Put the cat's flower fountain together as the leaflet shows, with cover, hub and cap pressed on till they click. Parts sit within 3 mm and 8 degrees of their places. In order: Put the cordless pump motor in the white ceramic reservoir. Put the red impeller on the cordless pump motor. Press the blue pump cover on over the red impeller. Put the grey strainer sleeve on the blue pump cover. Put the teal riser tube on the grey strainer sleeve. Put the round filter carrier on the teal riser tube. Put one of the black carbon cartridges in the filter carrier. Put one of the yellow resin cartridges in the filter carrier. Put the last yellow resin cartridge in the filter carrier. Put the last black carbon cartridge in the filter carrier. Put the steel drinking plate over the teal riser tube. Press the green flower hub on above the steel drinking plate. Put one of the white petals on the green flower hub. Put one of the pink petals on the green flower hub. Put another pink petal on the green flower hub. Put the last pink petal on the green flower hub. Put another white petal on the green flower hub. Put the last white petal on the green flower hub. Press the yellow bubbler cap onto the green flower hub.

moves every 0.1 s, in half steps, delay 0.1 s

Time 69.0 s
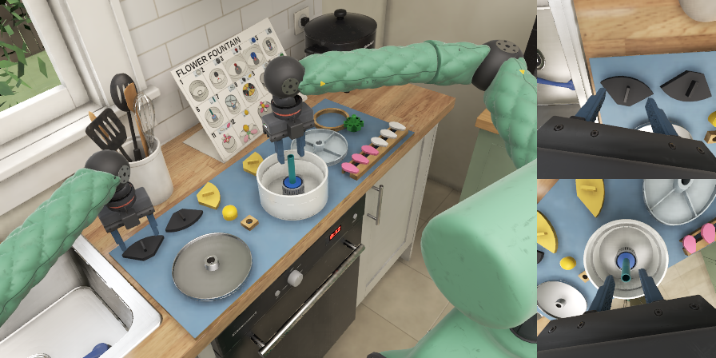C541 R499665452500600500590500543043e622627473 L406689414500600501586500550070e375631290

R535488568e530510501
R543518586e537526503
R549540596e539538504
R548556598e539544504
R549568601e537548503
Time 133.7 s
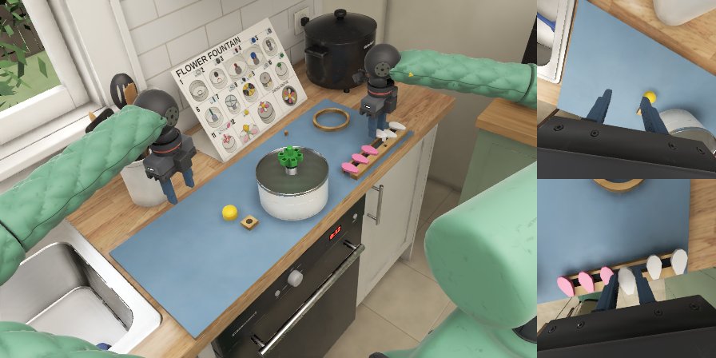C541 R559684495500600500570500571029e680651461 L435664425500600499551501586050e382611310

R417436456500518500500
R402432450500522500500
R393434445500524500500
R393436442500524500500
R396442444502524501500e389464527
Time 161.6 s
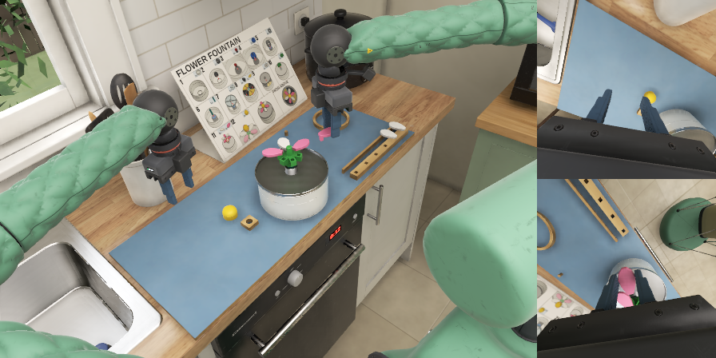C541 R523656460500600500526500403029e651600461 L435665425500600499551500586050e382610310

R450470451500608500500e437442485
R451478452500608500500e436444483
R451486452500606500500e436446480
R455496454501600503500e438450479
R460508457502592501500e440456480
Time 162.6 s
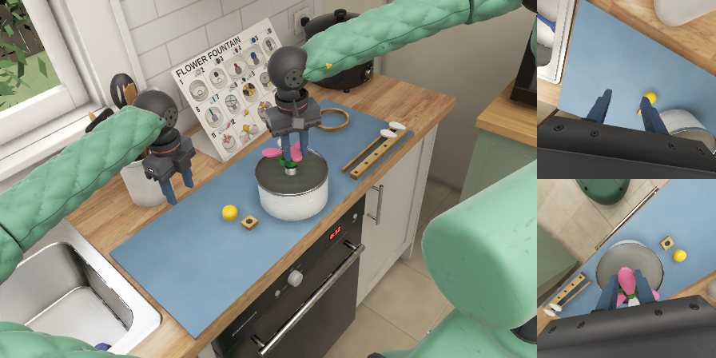C541 R501657439500600500404500470029e626574450 L435665425500600499551500586050e382610310

hold
hold
hold
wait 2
R504498500
hold
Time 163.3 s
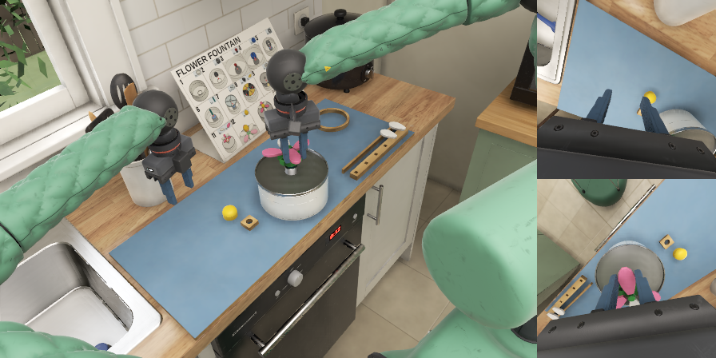C541 R501657439500600500404500473029e624574450 L435665424500600499551500586050e382610310

hold
hold
R503500499
R504504500
R504508500
R504506500
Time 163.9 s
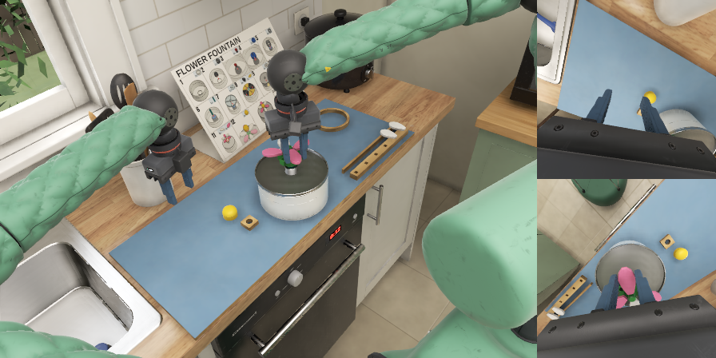C541 R501658440500600500404500473029e625574450 L435665424500600499551500586050e382610310

hold
hold
hold
R502498497
R501500498
R501504498
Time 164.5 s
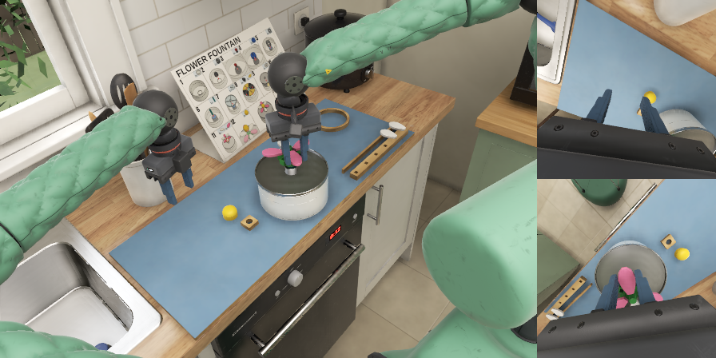C541 R501659440500600500404500473029e625575451 L435665424500600499551500586050e382610310

R503506499
R504514497
R504518497
R503514499
hold
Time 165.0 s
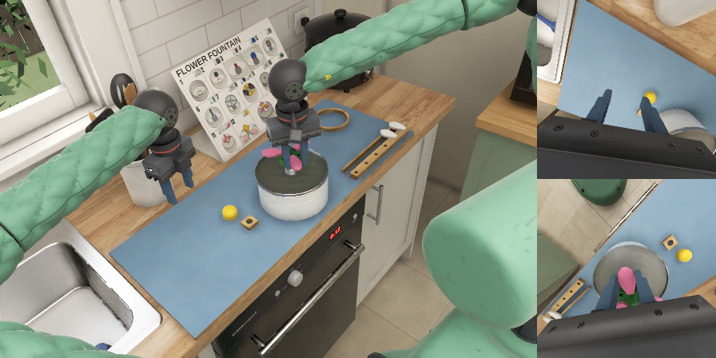C541 R501663439500600500404500473029e624576452 L435665425500600499551500586050e382610310

hold
R504498497500498500500
hold
hold
R503498499500500500510
hold
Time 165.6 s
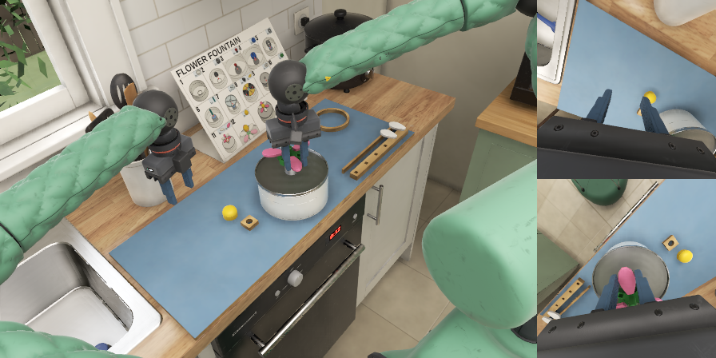C541 R501663439500600500404500472029e624576452 L435665425500600499551500586050e382610310

hold
hold
R503494499
R506476501502498501500
R509456505502492501500
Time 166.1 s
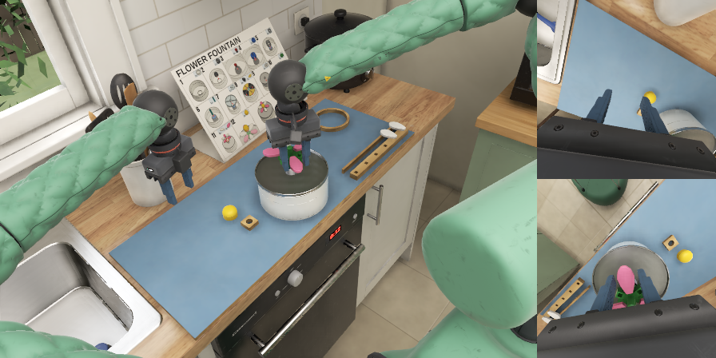C541 R501663440500600500404500472039e623576452 L435665425500600499551500586050e382610310

R516452512500478500500e515504502
R527462522500462500500e524518511
R542476535500442500500e538538522
R555488549500422500500e551556531
R564500557500406500500e558572535
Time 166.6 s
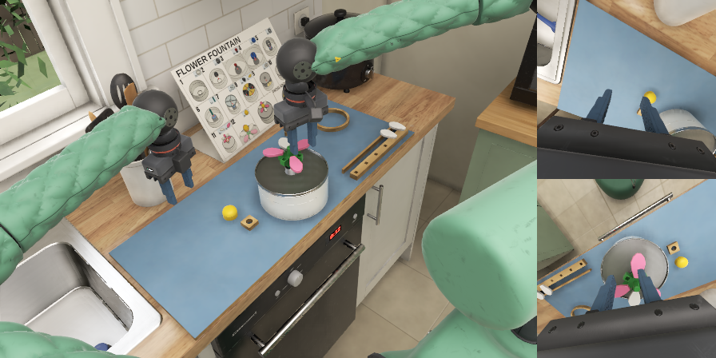C541 R507654445500600500418500443039e631578452 L435665424500600500551500586050e382610310

R570508563500396500500e562576533
R569518562500396500500e559576529
R567524561500398500500e555574524
R569530562501396498500e557574521
R570534560501398498500e555572517
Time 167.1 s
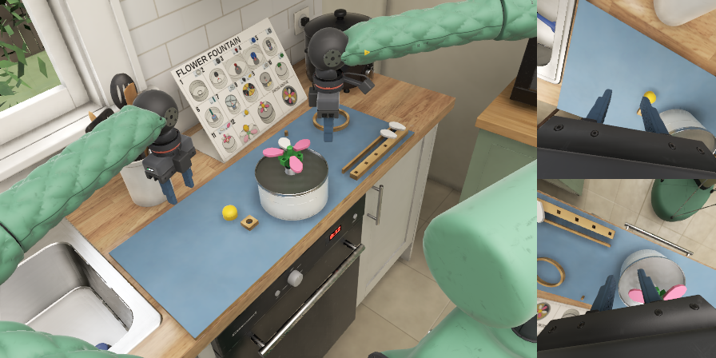C541 R524658462500600500494500400039e649595459 L435665424500600500551500586050e382610310

R569536562500398500500e555570513
R569538562500398500500e551566508
R569540562500398500500e550566505
R566540558500400500500e545560502 L503496499
R566542558500402500500e541556500
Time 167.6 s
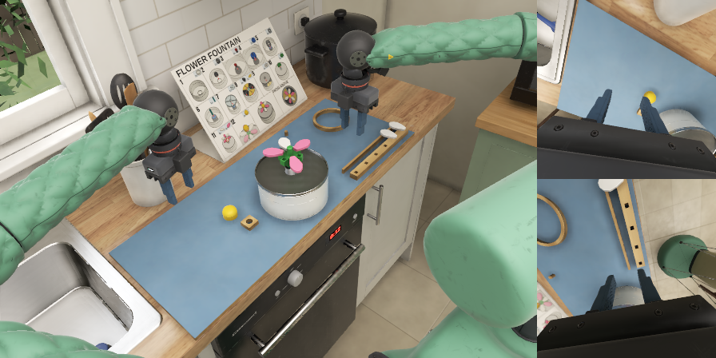C541 R541669478500600500575500434039e666612460 L435664425500600499551500586050e382610310

R566540558501402498500e538552498
R563538559501402498500e536550497
R563540559500402500500e535544495
R563538559500402500500
R562536553502408501500
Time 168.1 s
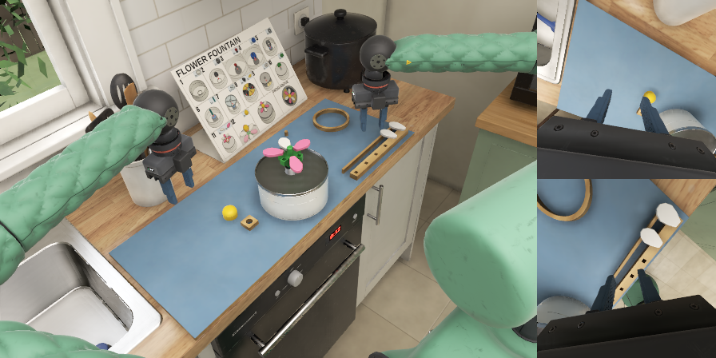C541 R558680494500600499599500515039e678624458 L435664425500600499551500586050e382610310

R555534549502416501500
R546528540501430498500e513524498
R533524530501446498500e504514500
R518514517502468501500
R509506505500486500500
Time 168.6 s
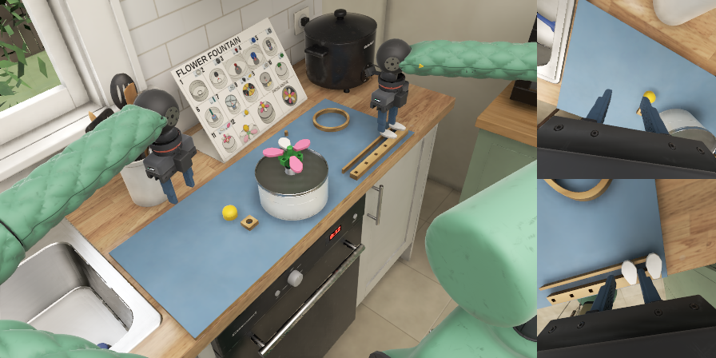C541 R569688505500600500571500570039e686631456 L435664425500600499551501586050e382610310

hold
hold
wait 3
R497496496
hold
hold
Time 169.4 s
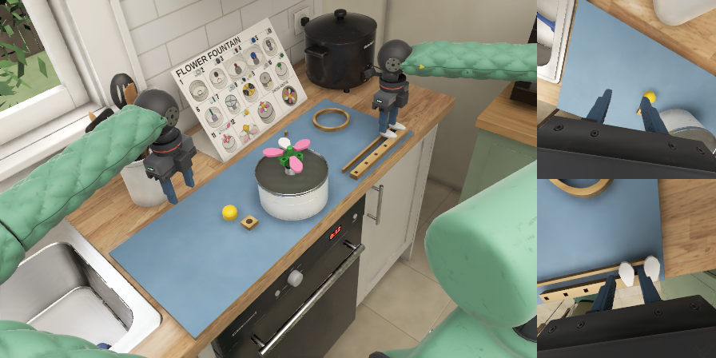C541 R570688505500600500569500572039e687632455 L435664425500600499551501586050e382610310

hold
R501518498502498501500
R501538498
R503532499
hold
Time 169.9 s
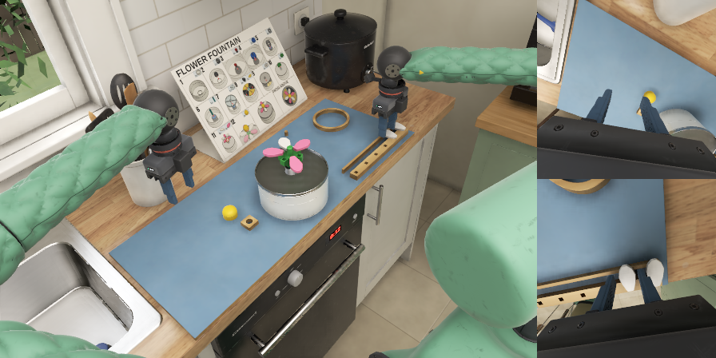C541 R570694505500600500568500573039e687635456 L435664425500600499551501586050e382610310

hold
R499496497
R499496497500500500461
hold
hold
hold
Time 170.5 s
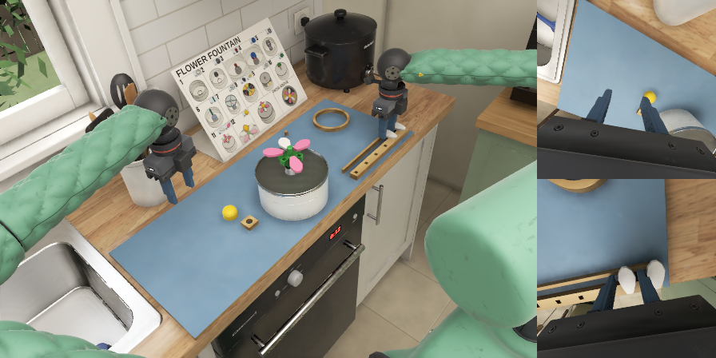C541 R570694505500600500568500573029e687635456 L435664425500600499551500586050e382610310

R501494498
R501480498
R499462497
R495448493500506500500
R487442486500514500500e480476507
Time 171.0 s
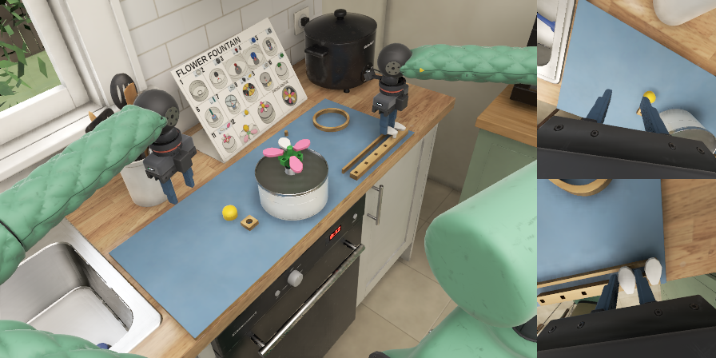C541 R570689505500600500569500573029e687634456 L435664425500600499551501586050e382610310

R473440471500534500500e471470511
R457438458500552500500e462466515
R440438443500572500500e451460518
R428436432500588500500
R425442426498594499500
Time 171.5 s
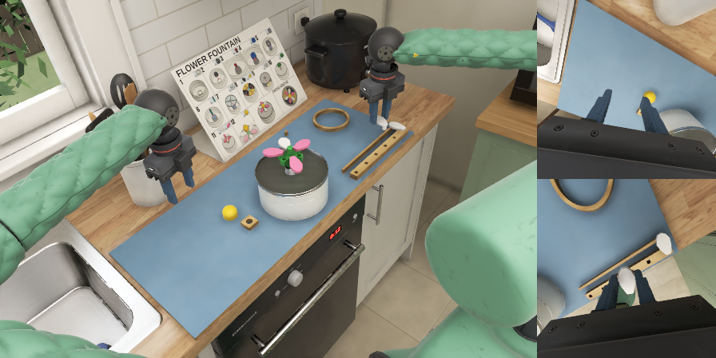C541 R560675496500600500593500537029e682625457 L435665425500600499551501586050e382610310

R423442425500596500500e432452519
R425448426499596502500e432446515
R427450427499596502500e429446513
R425452426499598502500e427448512
R426458428500596500500e422446509
